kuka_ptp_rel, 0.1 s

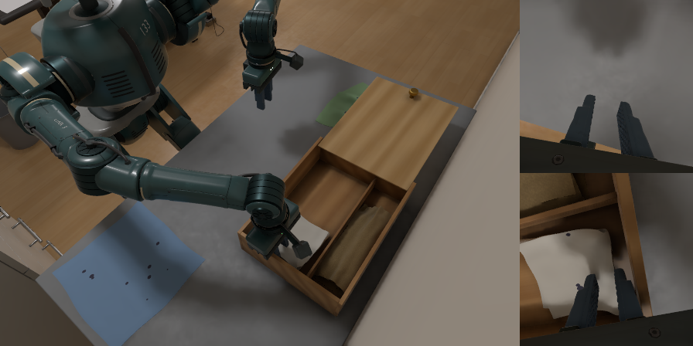R joints 95 9 -104 40 -75 80 30, 643 -113 50, 7 7 -100, 0 -100 -7, 20. L joints 122 45 -112 117 -69 82 75, 388 170 125, -1 1 -100, 15 -99 -1, 28. Torso joints 257. Base. Camera 833 -355 739, -40 43 -80, 79 62 -6

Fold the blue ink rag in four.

R: PTP_REL {A1 1.01, A2 -0.06, A3 0.33, A4 0.05, A5 0.23, A6 1.06, A7 0.16}
